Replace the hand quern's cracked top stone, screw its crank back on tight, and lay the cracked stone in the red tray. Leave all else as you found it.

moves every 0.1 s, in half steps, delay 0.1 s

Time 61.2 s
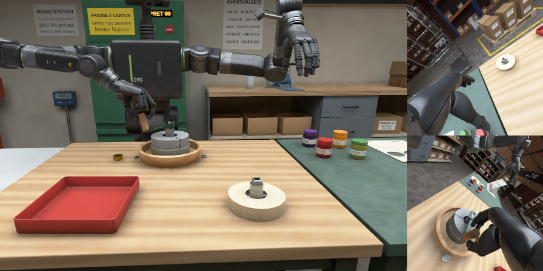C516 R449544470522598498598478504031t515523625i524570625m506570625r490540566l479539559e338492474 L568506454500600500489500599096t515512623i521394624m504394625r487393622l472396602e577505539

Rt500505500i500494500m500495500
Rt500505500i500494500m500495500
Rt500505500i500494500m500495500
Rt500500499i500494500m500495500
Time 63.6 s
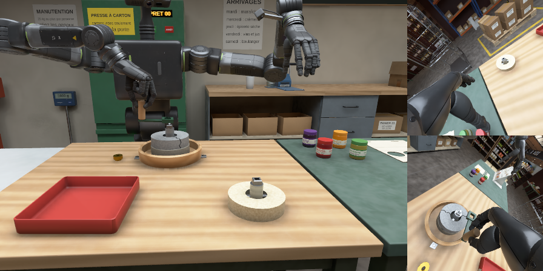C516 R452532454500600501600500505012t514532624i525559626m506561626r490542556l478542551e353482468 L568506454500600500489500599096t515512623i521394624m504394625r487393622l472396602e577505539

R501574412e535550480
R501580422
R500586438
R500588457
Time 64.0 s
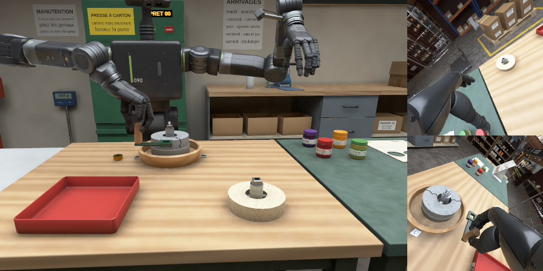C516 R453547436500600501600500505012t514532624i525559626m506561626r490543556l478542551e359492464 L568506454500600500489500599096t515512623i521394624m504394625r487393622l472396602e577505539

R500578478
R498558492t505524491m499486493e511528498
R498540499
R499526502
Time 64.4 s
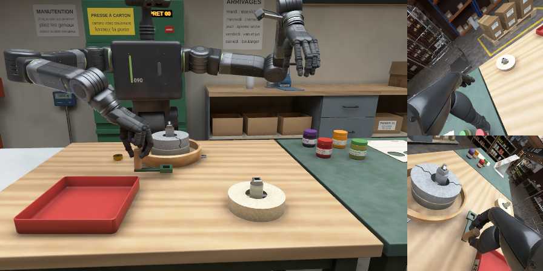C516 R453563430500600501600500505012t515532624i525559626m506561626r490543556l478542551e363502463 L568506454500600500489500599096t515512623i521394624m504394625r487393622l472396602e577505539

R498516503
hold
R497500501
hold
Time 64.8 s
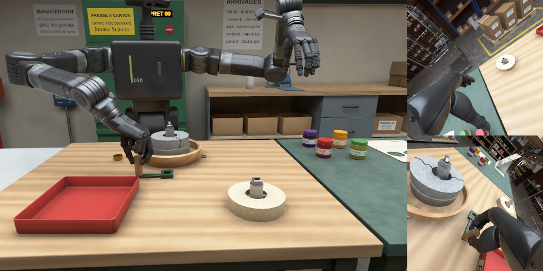C516 R453567429500600500600500505012t516532624i525559626m506560625r490543556l478542551e363504463 L568506454500600500489500599096t515512623i521394624m504394625r487393622l472396602e577505539

hold
Rt502513496i498493497m500493497
Rt500499500i500499500m500499500
Ri500501500m500501500
R497498501t500499500i500502500m500502500
R496482502t500499500i500502500m500502500
R498462503t500498500i500502500m500503500
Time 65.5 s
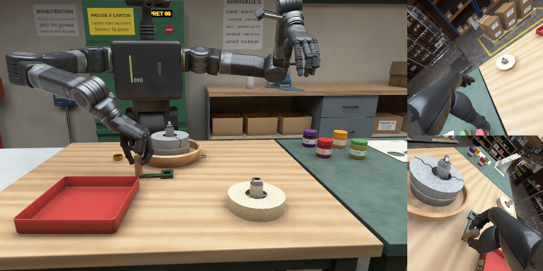C516 R453567429500600500600500505017t515530624i525561626m506562625r490543556l478542551e363504463 L568506454500600500489500599096t515512623i521394624m504394625r487393622l472396602e577505539

R499448502t500493500i499510500m500509500r500499504l500499503
R499450502t500488500i499514500m500513500
R499468502t500489500i499513500m500511500r500498506l501498506
R499486502r500499504l501499503
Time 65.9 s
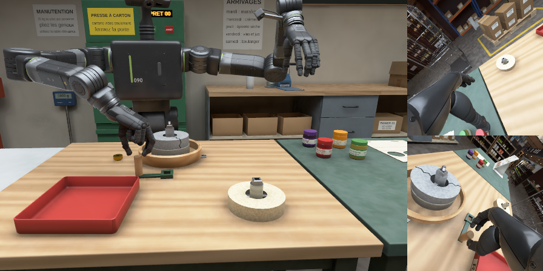C516 R453559429500600500600500505033t515523625i524571626m506571625r490542559l478541553e362500463 L568506454500600500489500599096t515512623i521394624m504394625r487393622l472396602e577505539

Ri500502499r500500504l500500503
Rm501501500r500501503l500500502
Rr500500502
Rt500499500i500502500m500499500
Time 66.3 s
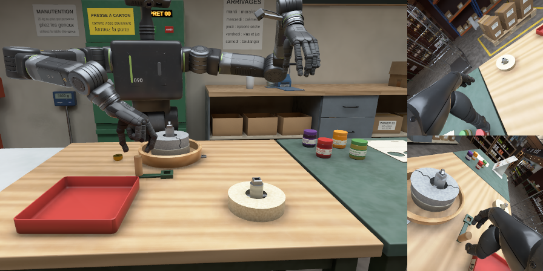C516 R453557429500600500600500505046t515516624i524577625m506577625r490541564l478540557e362499463 L568506454500600500489500599096t515512623i521394624m504394625r487393622l472396602e577505539

Rt500494501i498509502m499489495
Rt500484501i495519501m498475479
Rt500477499i494523499m500470460r500500501l501500501
Rt500479498i494518497m501482462
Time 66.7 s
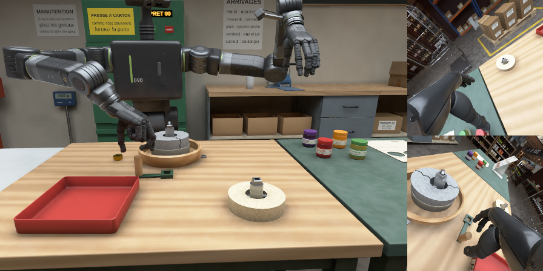C516 R453557429500600500600500505054t515505626i521592627m504557610r490541565l478540558e362499463 L568506454500600500489500599096t515512623i521394624m504394625r487393622l472396602e577505539

Ri496509497m501492476
Rm500499489r500499501l500499501
Rm500499494
hold
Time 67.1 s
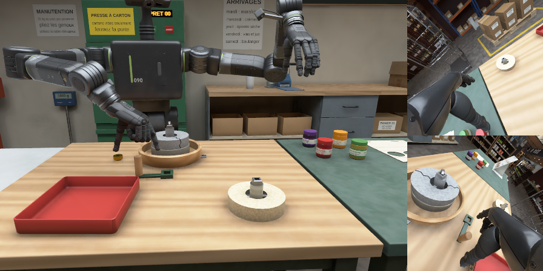C516 R453557429500600500600500505071t515489623i516605624m506544578r490541566l479539559e362499463 L568506454500600500489500599096t515512623i521394624m504394625r487393622l472396602e577505539

hold
R500486507500502500500t500507501i500491502
R505474515502506501500t500513501i500485502
R511464531504512501500t500515501i500483501e497466501
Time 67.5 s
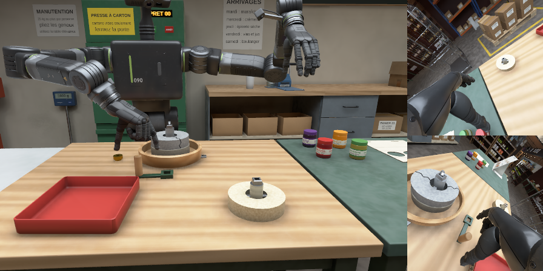C516 R454556430500600501600500504064t515492624i516600625m506543575r490540566l479539560e362499463 L568506454500600500489500599096t515512623i521394624m504394625r487393622l472396602e577505539

R519460551507514500500t499513500i499487500e496458502
R527456568507518500500t499513500i499488500
R534456580508520498500t500503500i500498500
R537458586508520498500t501509500i501492500m500500499r500500499l500500499
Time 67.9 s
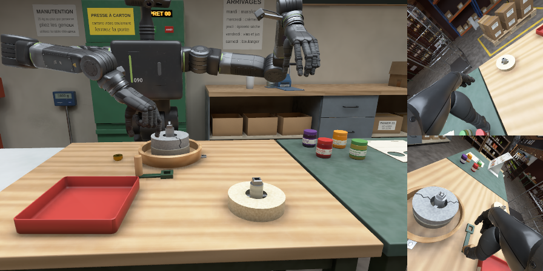C516 R458548441500600505600500493038t515510624i515582625m506543575r490540566l479539560e361491463 L568506454500600500489500599096t515512623i521394624m504394625r487393622l472396602e577505539

R539460590508520498500t500501500i500498500m501500500l501500500e518448502
R538466592510522499500t500504500i500496500e525444502
R538476592511524498500t500503500e529448503
R533500584512524496500t501509499i501490499m500500499l500501499e531460501
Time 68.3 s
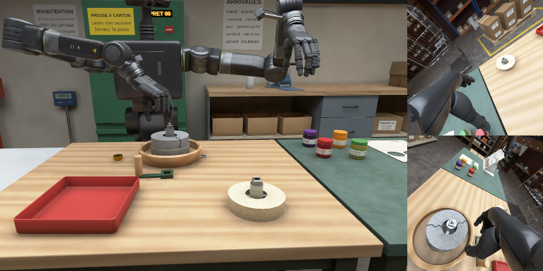C516 R467541459502599511598500478032t515513624i515578625m507543574r490540566l479539560e364481464 L568506454500600500489500599096t515512623i521394624m504394625r487393622l472396602e577505539

R526526570511524495500t500501500i500499500m499500500l500501500
R515550543507516497500t500499500
R505560518r500500501l500500501
R499554504503502499500
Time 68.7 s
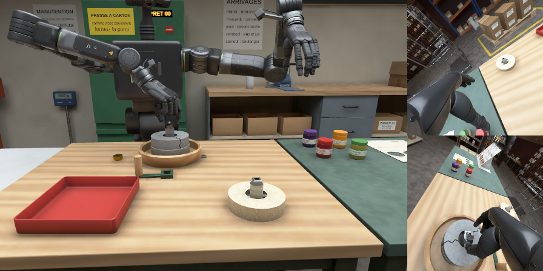C516 R472548471506599516594500466028t515516624i515576625m506543574r490540566l479540559e370476463 L568506454500600500489500599096t515512623i521394624m504394625r487393622l472396602e577505539

R497540501
R497520501
hold
R499498502
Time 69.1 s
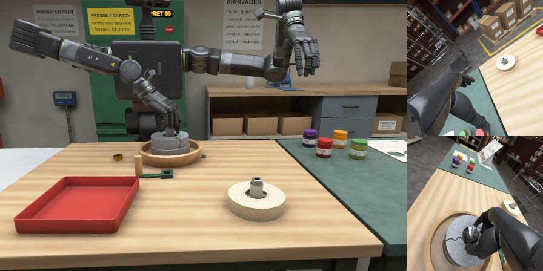C516 R472555471506598517594500465029t515516624i515577625m506543574r490540566l479539560e371482462 L568506454500600500489500599096t515512623i521394624m504394625r487393622l472396602e577505538

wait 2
Rt500506500i500495500
hold
Ri500495500
Rt500504500i500495500
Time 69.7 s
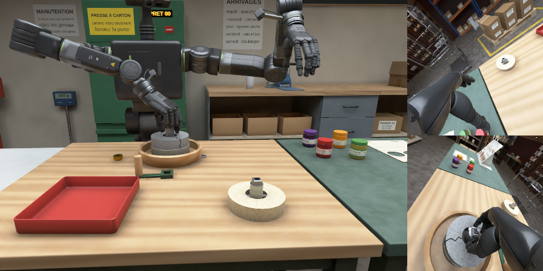C516 R472555471506598517594500465023t515520624i515573625m506543574r490540566l479539560e371482462 L568506454500600500489500599096t515512623i521394624m504394625r487393622l472396602e577505539

Rt500504500i500495500
Rt500504500i500495500
Rt500504500i500495500
Rt500504500i500495500
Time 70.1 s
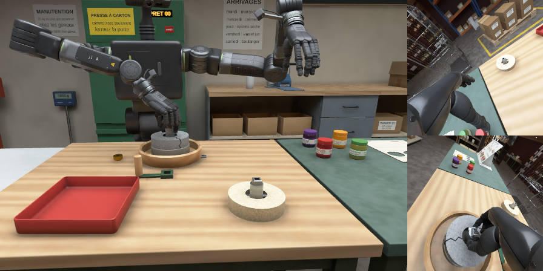C516 R472555471506598517594500465017t515524624i516569626m506543574r490540566l479539560e371482462 L568506454500600500489500599096t515512623i521394624m504394625r487393622l472396602e577505539

Rt499504500i499499500
Rt500508498i500491497r500500499l500500499
Rt502525491i504474490m500500497r500500497l500500498
Rt505539482i508461480l501500497
R497492501t506542479i509458477m500500497r500500497
R497478501t505542478i508458476m500500497r500500497l501500497
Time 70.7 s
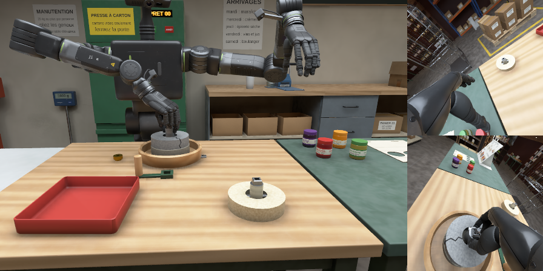C516 R472555471506598517594500465011t515528624i515565625m506544573r490540565l479539558e371482462 L568506454500600500489500599096t515512623i521394624m504394625r487393622l472396602e577505539

R499460502i509458476m500500497r500500497e499472504
R499436502t505541479i509457476m500500497r500500497l500500498e498458511
R499422502t506541479m500500497r500500497l500500498e494452513
R499410502e493454514
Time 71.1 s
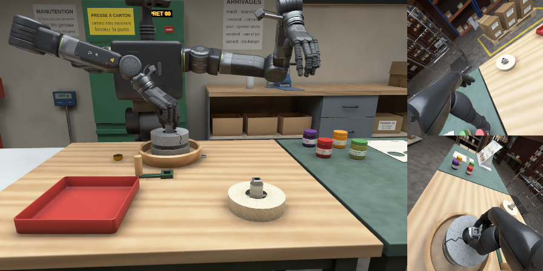C516 R472550471506598517594501465010t514530624i515565625m506544568r490540561l479540555e371478463 L568506454500600500489500599096t515512623i521394624m504394625r487393622l472396602e577505539

R494412494498502499500m500500497r500501498l500501498e487458516
R487416480500506500500e483468515
R476436456500510500500m500500497r500501498l500501498e472482513
R462456427500512500500e465500510
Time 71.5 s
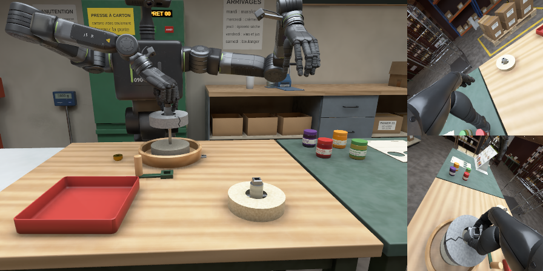C516 R471534469506599516593500464010t514530624i515565625m506544565r490540558l479540553e367471465 L568506454500600500489500599096t515512623i521394624m504394625r487393622l472396602e577505539

R452478406500514500500m500501499r500501499l500501499e460516507
R447494398500514500500e463522505
R447502398498514499500e469524503
R450508402498514499500r499502499e476528501
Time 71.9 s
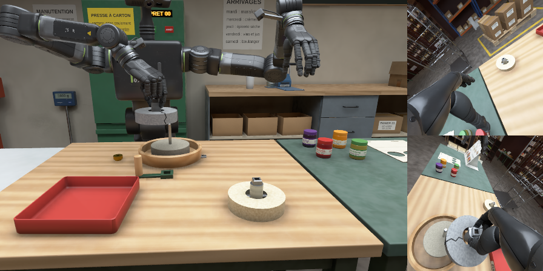C516 R463530452507598516590500455010t514530624i515565625m506544563r490541556l478541551e360473467 L568506454500600500489500599096t515512623i521394624m504394625r487393622l472396602e577505538

R448512404500512500500e482532498
R448512401500512500500e487530498
R450514402498512499500e496528495
R450518402498512499500e503530492
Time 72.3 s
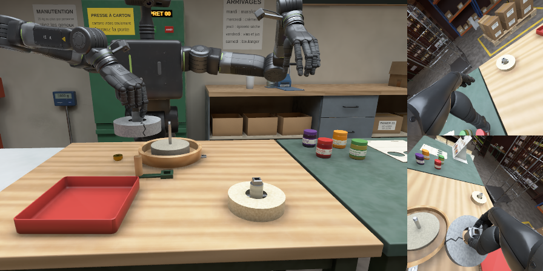C516 R453534431509598515585500448010t514530624i515565625m506545563r490543556l478542551e355479467 L568506454500600500489500599096t515512623i521394624m504394625r487393622l472396602e577505539

R450518402498512499500e504530493
R448520404500512500500e514530490
R451526408499514502500
R451532408499514502500
